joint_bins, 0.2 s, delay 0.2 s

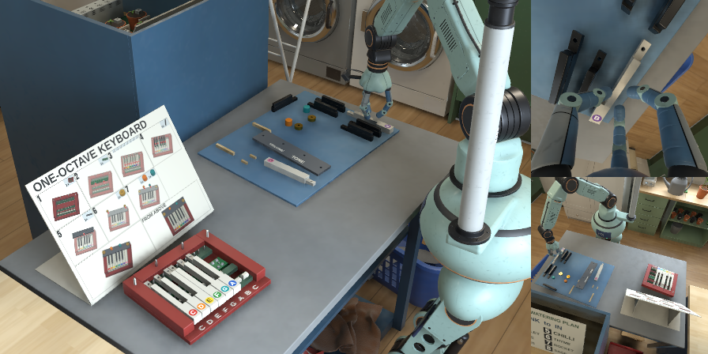R joints 33 44 98 4 35 59, 438 -285 43, 0 0 -100, -8 -100 0, 26, tips 0 -21 147, 18 10 147, -18 10 147. Torso joints 320. Base. Camera -393 1410 1140, 48 -66 -59, -80 -59 1

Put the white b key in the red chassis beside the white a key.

128 129 128 128 127 128 46 128 128 128 128 128 128 128 128 128 128 128 128 128
